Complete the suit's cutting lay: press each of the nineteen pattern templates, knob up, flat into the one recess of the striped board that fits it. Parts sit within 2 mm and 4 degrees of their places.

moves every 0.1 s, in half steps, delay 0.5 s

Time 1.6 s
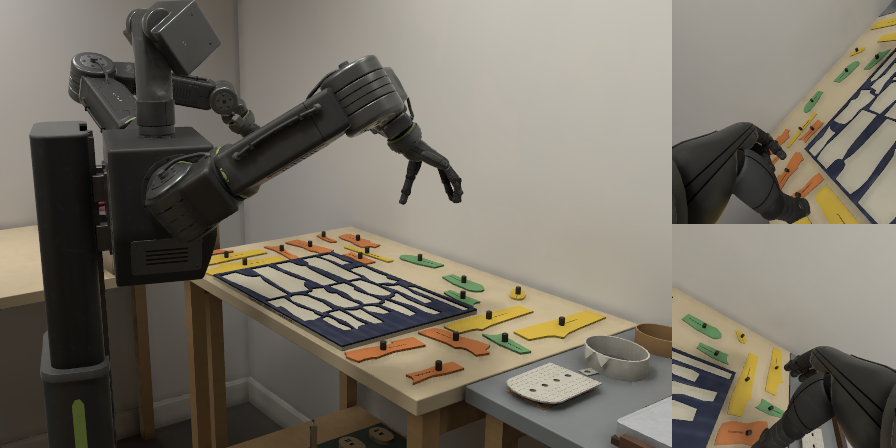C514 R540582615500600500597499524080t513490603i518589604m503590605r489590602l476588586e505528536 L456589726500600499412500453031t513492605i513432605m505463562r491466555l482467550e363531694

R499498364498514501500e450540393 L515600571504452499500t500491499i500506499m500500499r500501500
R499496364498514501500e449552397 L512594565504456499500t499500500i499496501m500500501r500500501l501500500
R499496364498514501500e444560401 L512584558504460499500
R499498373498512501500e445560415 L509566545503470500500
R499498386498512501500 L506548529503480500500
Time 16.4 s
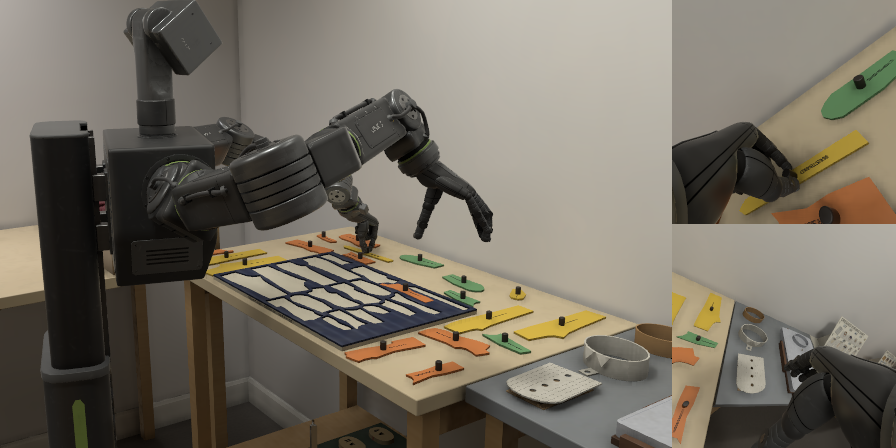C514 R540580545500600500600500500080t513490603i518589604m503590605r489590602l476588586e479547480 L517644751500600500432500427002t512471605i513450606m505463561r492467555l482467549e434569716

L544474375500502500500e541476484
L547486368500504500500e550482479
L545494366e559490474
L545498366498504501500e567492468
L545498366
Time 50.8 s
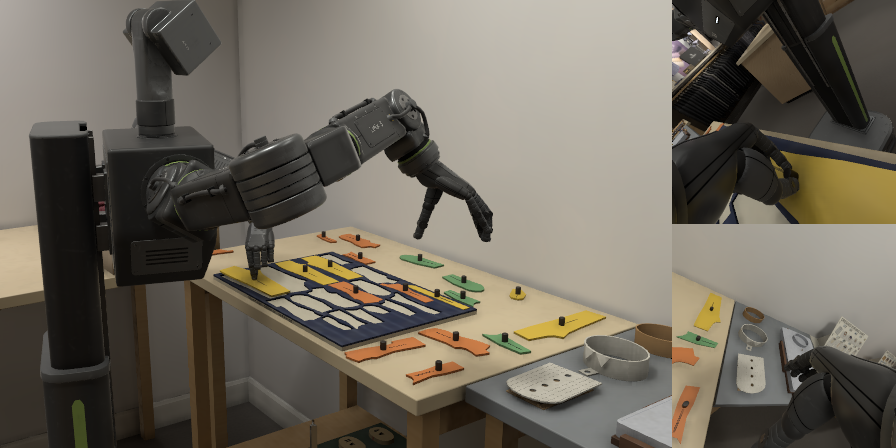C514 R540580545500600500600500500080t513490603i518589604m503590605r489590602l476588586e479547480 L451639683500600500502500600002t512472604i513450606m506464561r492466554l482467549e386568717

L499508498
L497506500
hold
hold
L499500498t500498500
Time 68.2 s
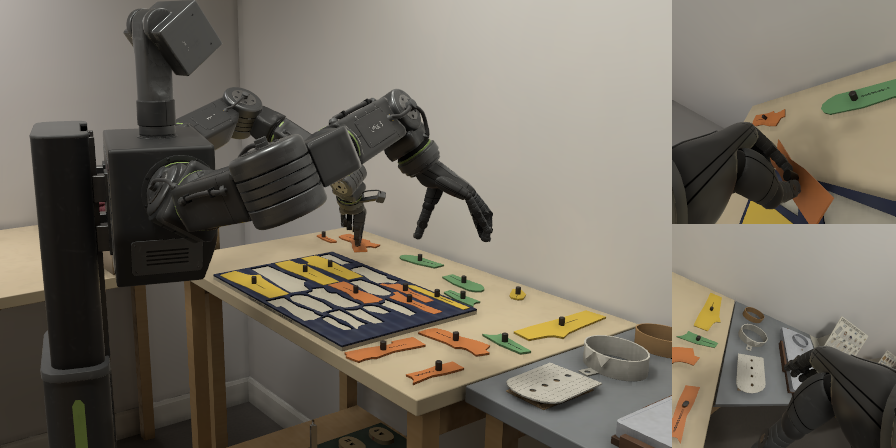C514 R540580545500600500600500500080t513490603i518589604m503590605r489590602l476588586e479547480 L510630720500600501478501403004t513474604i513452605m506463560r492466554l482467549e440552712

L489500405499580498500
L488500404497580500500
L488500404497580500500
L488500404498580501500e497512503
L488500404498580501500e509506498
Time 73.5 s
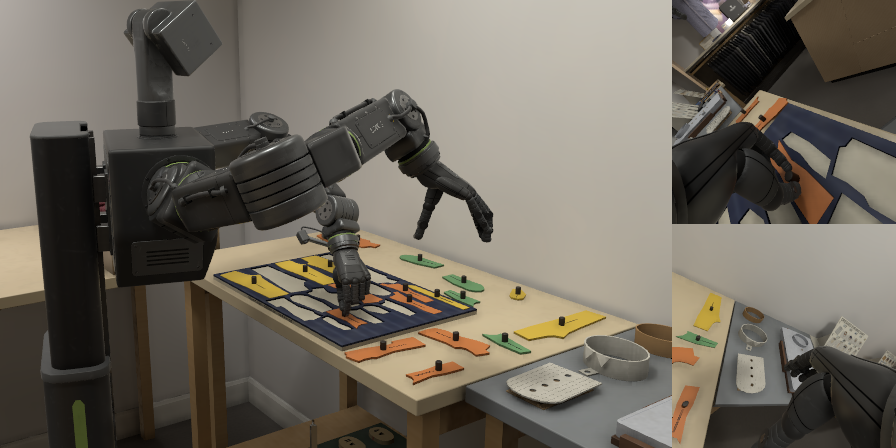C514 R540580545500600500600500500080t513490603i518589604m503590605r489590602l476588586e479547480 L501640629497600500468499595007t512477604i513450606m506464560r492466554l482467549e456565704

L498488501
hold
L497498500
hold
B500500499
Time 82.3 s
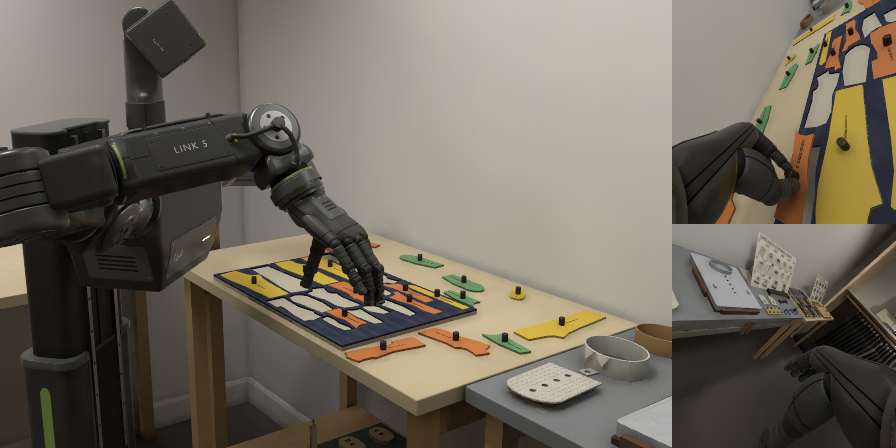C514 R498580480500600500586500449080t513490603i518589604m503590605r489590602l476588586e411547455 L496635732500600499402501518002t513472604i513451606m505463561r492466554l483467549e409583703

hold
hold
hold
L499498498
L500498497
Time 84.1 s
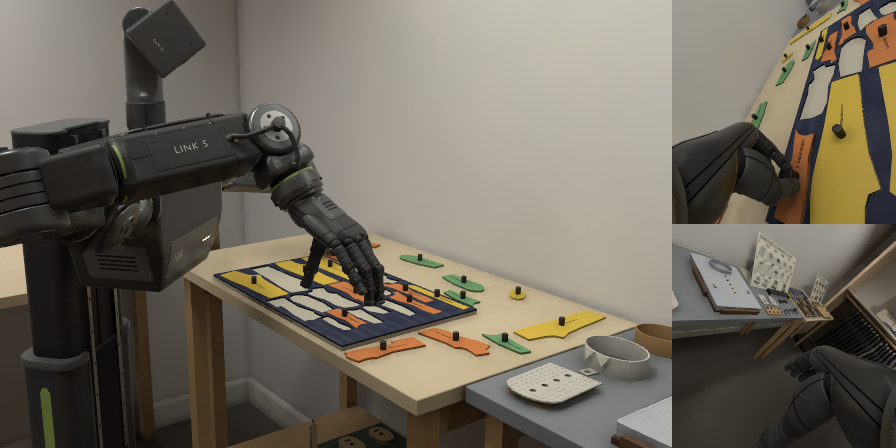C514 R498580480500600500586500449080t513490603i518589604m503590605r489590602l476588586e411547455 L495640734501600498402501520002t513472604i513451606m505463561r492466554l483467549e411585703

hold
Lt500498500
L500498500t500499500i500501500
Lt500501500i500499500
L497496500t500501500i500498500
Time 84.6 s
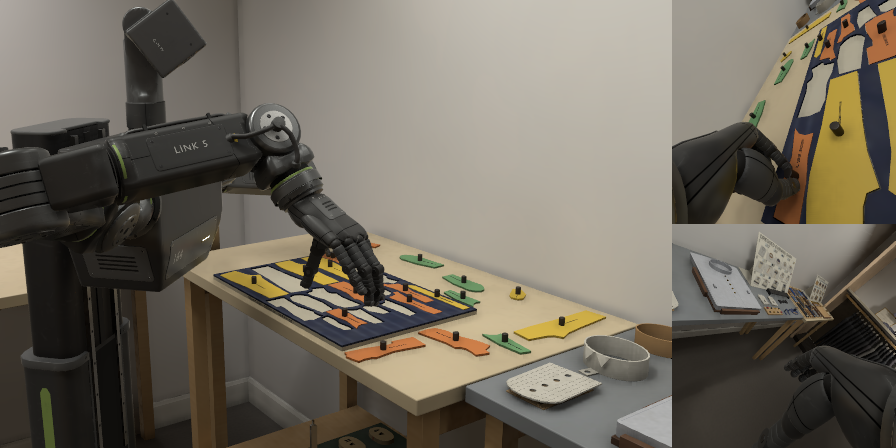C514 R498580480500600500586500449080t513490603i518589604m503590605r489590602l476588586e411547455 L495642733501600498402501520002t513472604i513451606m505463561r492466554l483467549e411586703

L497484500t500502500i500498500
L500472500500498500500t500503500i499497500
L514460499500486500500t500506500i499493500
L530456499501468502500t500507500i499491500m500500501r500500501l500500501
L551466499500446503500t500504500
L568478498500430503500e530452517
L578490497500422500500m500500501e547458519
L583496496502420499500e562466519
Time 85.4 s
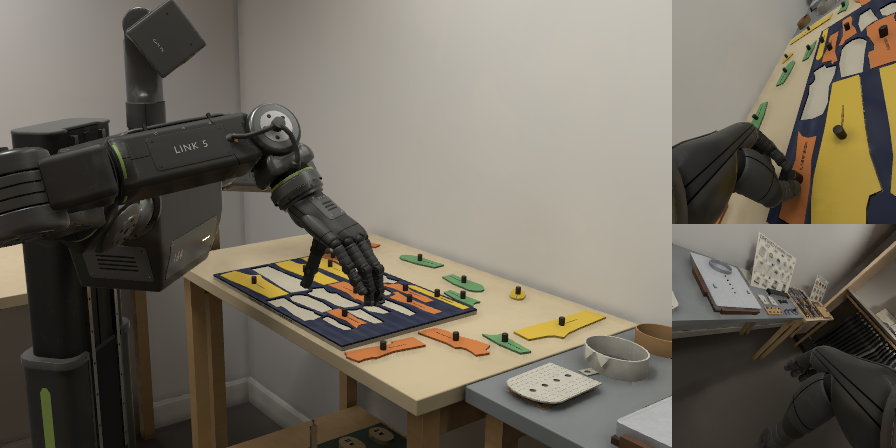C514 R498580480500600500586500449080t513490603i518589604m503590605r489590602l476588586e411547455 L496639734501600498402501519007t512476605i513449606m505463561r492466554l483467549e411585703

L584498495502418499500e579478517
L584498495503418500500e592488514
L582498499504416499500e603496508
L582496499504416499500
L582494499504416499500
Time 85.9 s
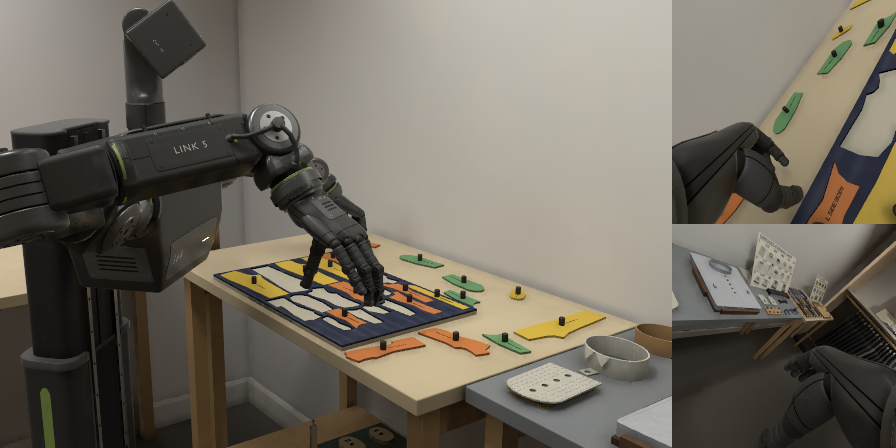C514 R498580480500600500586500449080t513490603i518589604m503590605r489590602l476588586e411547456 L509633734499600497404499473016t512481605i512440606m505463562r492466555l482467550e416576706

L581496498503416500500
L581496498504416502500
L580498499504418502500
L571500498504426502500
L560504497503436500500
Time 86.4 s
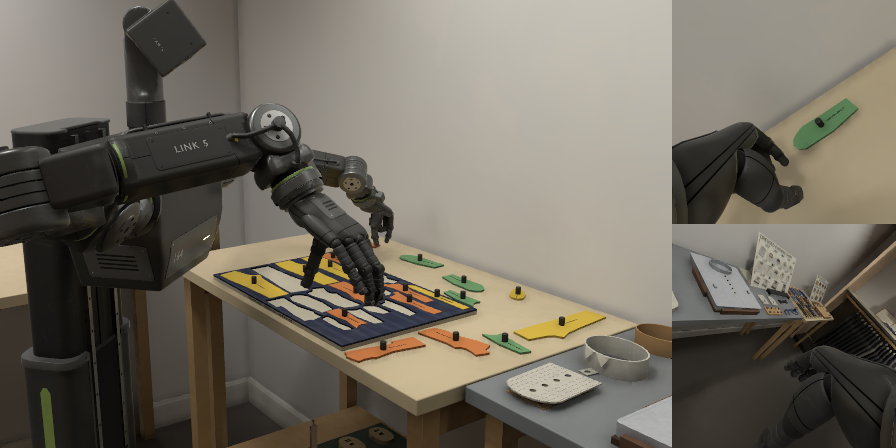C514 R498580480500600500586500449080t513490603i518589604m503590605r489590602l476588586e411547455 L527634733500600498438498421016t512481605i512440606m505463562r492466555l482467550e436573709

L541512497503454500500
L523518496503472500500
L509514498
hold
hold
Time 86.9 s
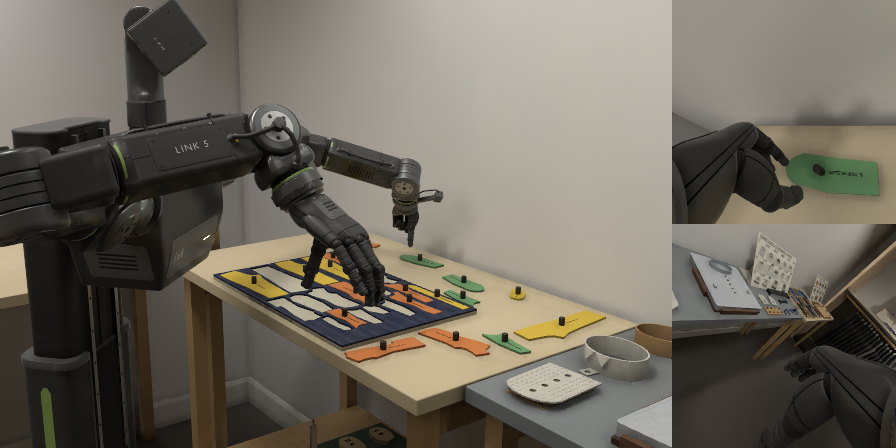C514 R498580480500600500586500449080t513490603i518589604m503590605r489590602l476588586e411547455 L544634733500600499489499401016t512481605i512440606m505463562r492466555l482467550e468568702

hold
hold
L498512501t500494500i500508500
L498528501
L498536501t500494499i501509499
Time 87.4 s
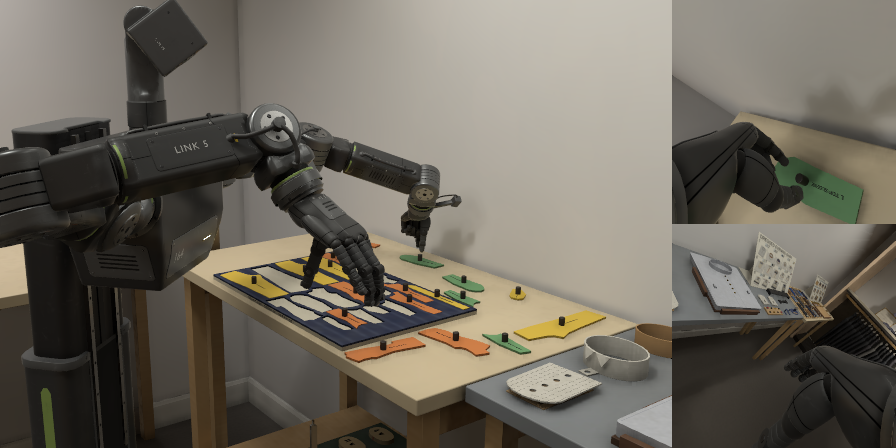C514 R498580480500600500586500449080t513490603i518589604m503590605r489590602l476588586e411547455 L550637733500600500511500401016t512481605i512440606m505463562r492466555l482467550e481569694

L497530503t500495500i501509499
L497518500t500495500i501507500
Li501505500
Lt500499499i500503499
Lm500500499l500500499
Lm500500498r499500499
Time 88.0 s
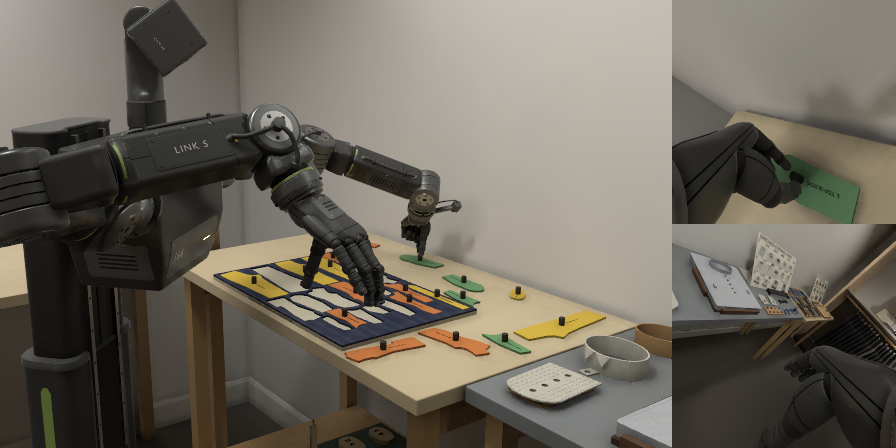C514 R498580480500600500586500449080t513490603i518589604m503590605r489590602l476588586e411547455 L550641733500600500511500401007t512475605i513448606m505463562r492466555l482467550e482571693

Li500502499
hold
L497496500
L497484500
L496466498500502500500
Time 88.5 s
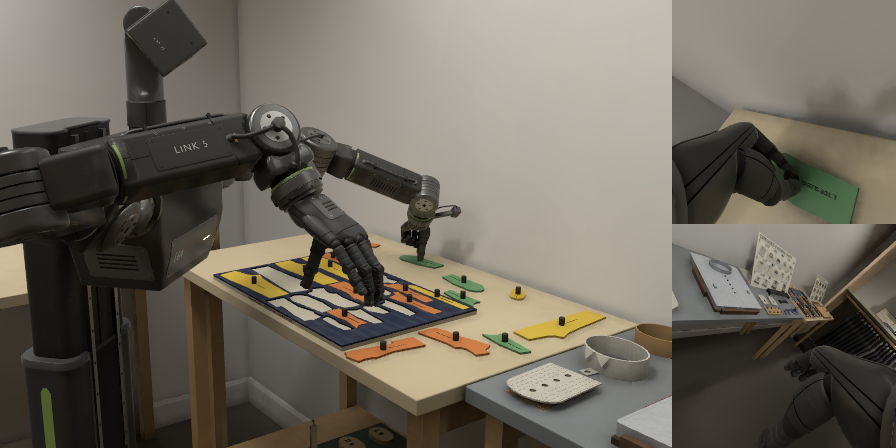C514 R498580480500600500586500449080t513490603i518589604m503590605r489590602l476588586e411547455 L550643733500600500511500401003t512474605i513452606m505463562r492466555l482467550e483572692

L494448492500512500500
L489436483500526500500
L480444470500546500500
L474458459500564500500
L470476452500576500500
L469488450500582500500
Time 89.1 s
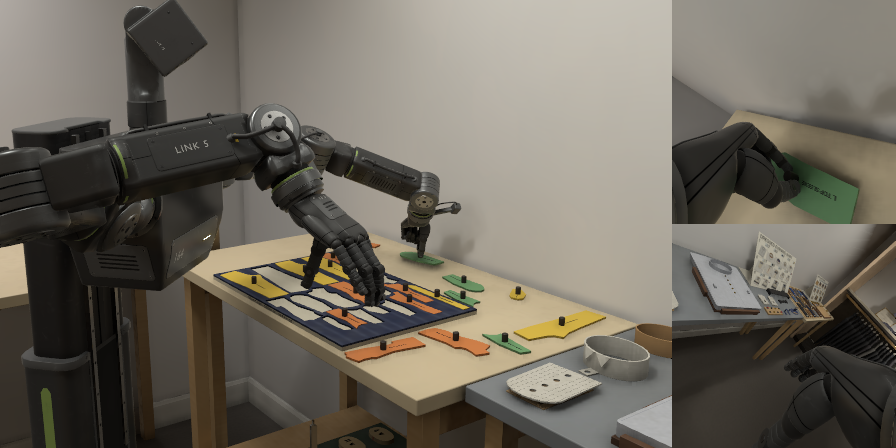C514 R498580480500600500586500449080t513490603i518589604m503590605r489590602l476588586e411547455 L550640733500600500510500400004t512474604i513452606m505463561r491466554l482467549e482571693

L468494449498584501500e411516530
L468498449497584500500e413520523
L468500449497584500500e419522518
L468500449499584498500
L468498449499584498500
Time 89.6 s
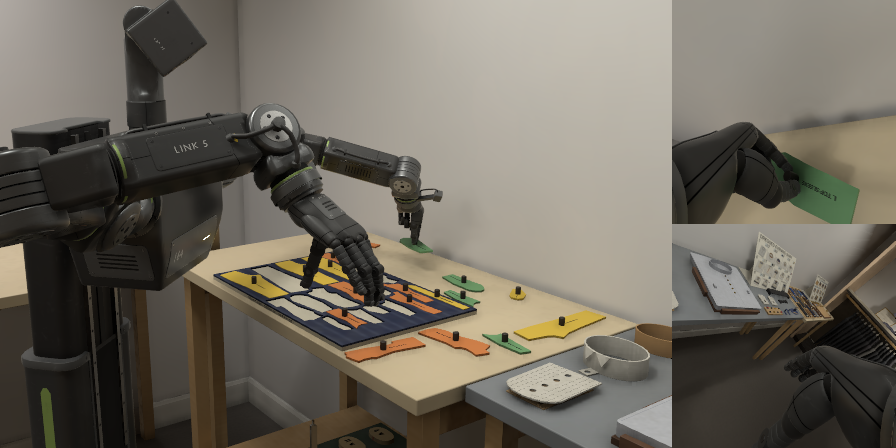C514 R498580480500600500586500449080t513490603i518589604m503590605r489590602l476588586e411547455 L545631725500600501468501405004t512474604i513452606m505463561r491466554l482467549e465568703

L468498449499584498500
L468498449498584501500
L468500449498584501500e464508501
L469500450497584500500
L469500450497584500500
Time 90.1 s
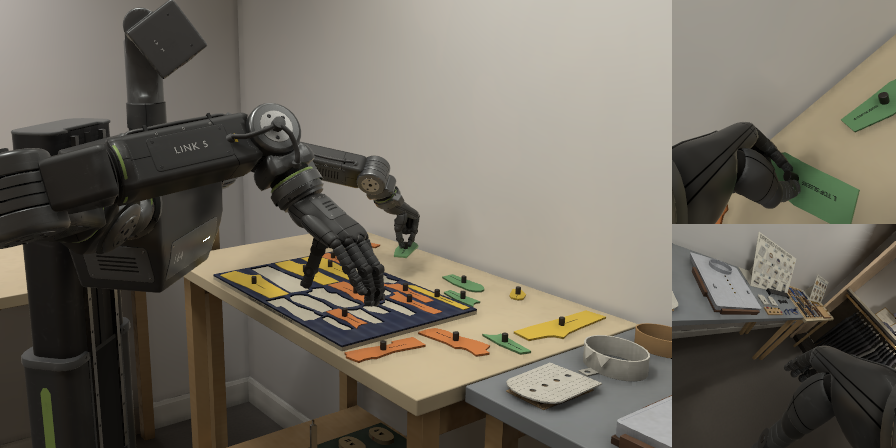C514 R498580480500600500586500449080t513490603i518589604m503590605r489590602l476588586e411547455 L539631714500600501418500443004t512474604i513452606m505463561r491466554l482467549e447572708

L469498450499582498500
L468498449499582498500
L469498447497584500500e504512499
L469498447498584501500e517514499
L471498449498584501500
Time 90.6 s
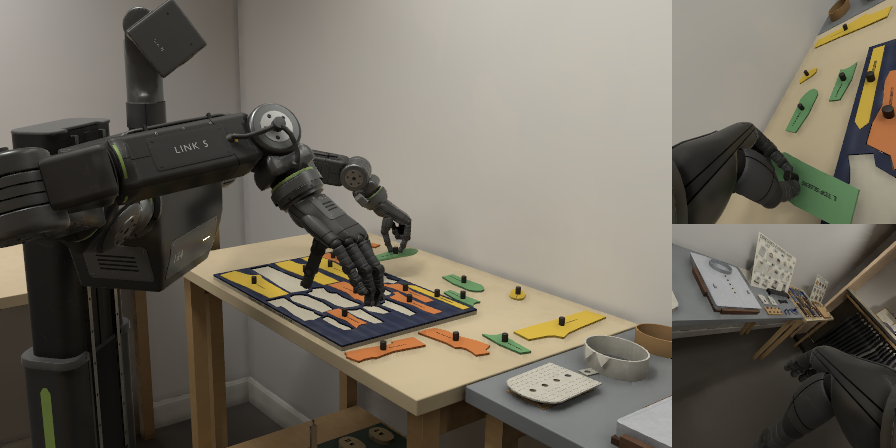C514 R498580480500600500586500449080t513490603i518589604m503590605r489590602l476588586e411547455 L533631704499600501400499497004t512474604i513452606m505463561r491466554l482467549e436573709

L471498449498584501500
L468500449498584501500
L468500449498584501500t501498500
L468502449498584501500
L469506450498582501500
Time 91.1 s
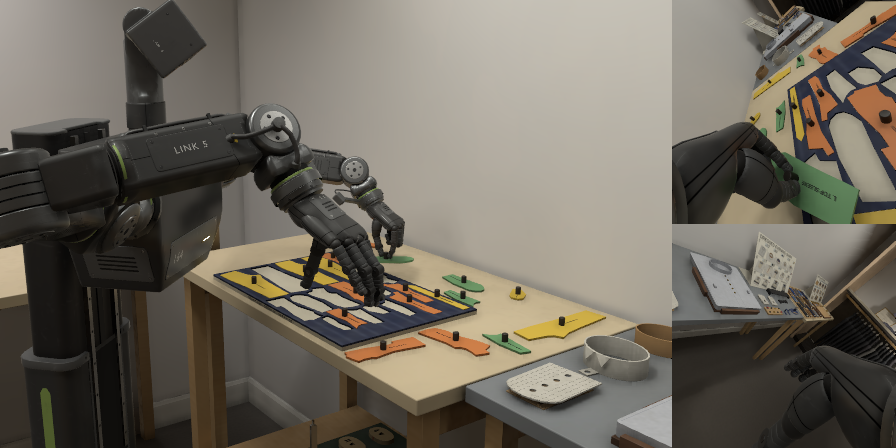C514 R498580480500600500586500449080t513490603i518589604m503590605r489590602l476588586e411547455 L526630692500600501422499562004t512474604i513452606m505463561r491466554l482467549e435575709

L474518456498570501500
L480532467498554501500
L486536480498532501500
L494534492
L496524498
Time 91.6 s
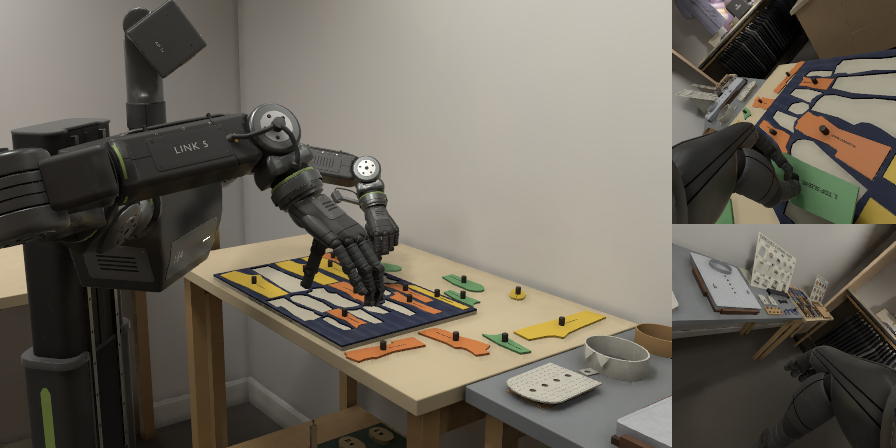C514 R498580480500600500586500449080t513490603i518589604m503590605r489590602l476588586e411547455 L520631682501600501468499595004t513474605i513452606m505463561r491466554l482467549e442574708

L497514500
L499506498
L499502498500500500500
hold
L497498500
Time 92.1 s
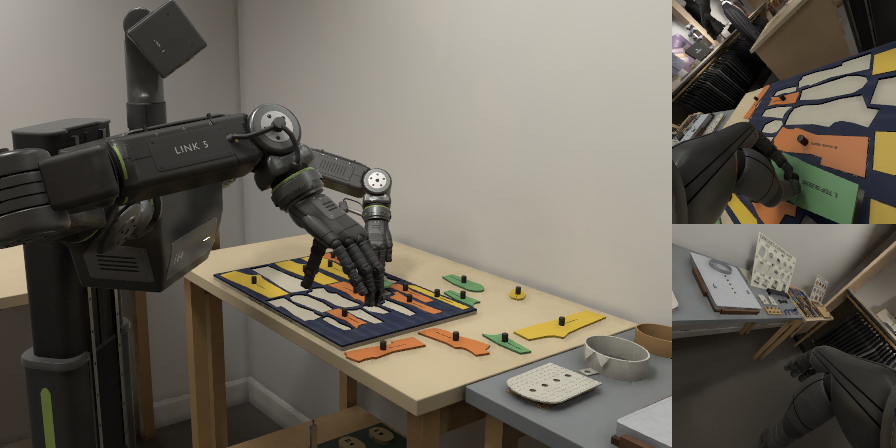C514 R498580480500600500586500449080t513490603i518589604m503590605r489590602l476588586e411547455 L516637675501600500505500600004t513474605i513452606m505463561r491466554l482467549e450572707

hold
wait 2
L499500498503504497500
L497502497507508496500
L497502497
L497504497
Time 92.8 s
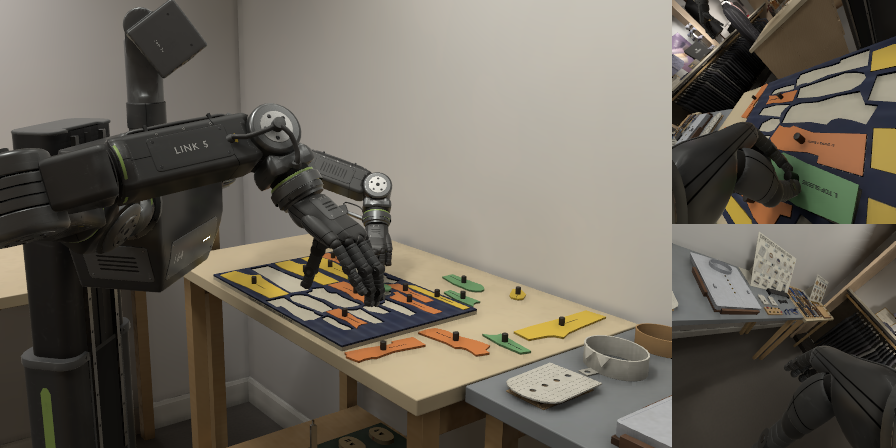C514 R498580480500600500586500449080t513490603i518589604m503590605r489590602l476588586e411547455 L516639675500600500505500600004t513474605i513452606m505463561r491466554l482467549e451572707

L497506500
L497508500
L497508500
L497508500
hold
hold
